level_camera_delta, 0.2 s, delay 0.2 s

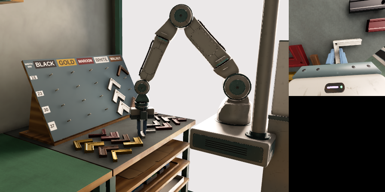R -7 435 1249, 0 100 0, 98 0 21, 15. Camera 449, 0 20 98, 100 -1 0

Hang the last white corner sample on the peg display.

R500477501500500500485
